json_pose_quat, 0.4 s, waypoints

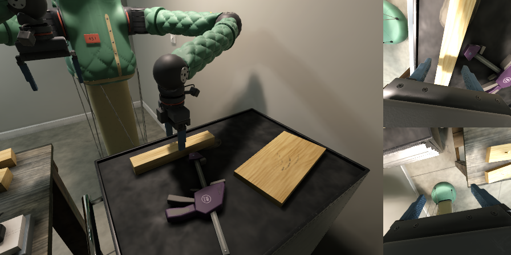R 605 -213 218, 0 0 -100, 0 -100 0, 110. L 857 47 62, 0 0 -100, 100 0 0, 74. Camera 1290 -151 412, -72 43 -54, 51 86 -1
{"right": {"position": [0.605, -0.213, 0.218], "rotation": [0.001, -1.000, 0.000, 0.001], "gripper": 0.110}, "left": {"position": [0.857, 0.047, 0.062], "rotation": [0.000, 0.707, 0.707, 0.001], "gripper": 0.074}}

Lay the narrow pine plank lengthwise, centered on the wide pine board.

{"right": {"position": [0.606, -0.213, 0.218], "rotation": [0.000, -1.000, 0.000, 0.000]}, "left": {"position": [0.859, 0.045, 0.027]}}
